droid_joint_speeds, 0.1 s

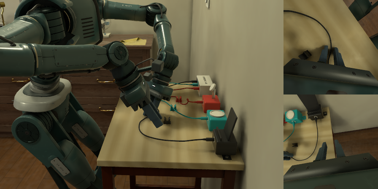R joints 96 100 -109 140 -123 59 46, 362 -350 135, 52 3 -85, 5 -100 0, 26. L joints 85 7 -115 90 -68 54 -72, 332 -73 15, -34 -26 -90, -60 80 0, 19. Torso joints 370. Base. Camera 358 -1059 496, -5 92 -38, 100 4 -2

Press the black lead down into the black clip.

[0.00, 0.01, 0.00, 0.01, 0.00, 0.01, 0.00, 0.76, 0.01, 0.00, 0.00, 0.01, 0.00, 0.00, 0.01, 0.82, -0.001, 0.000, 0.000, 0.00]
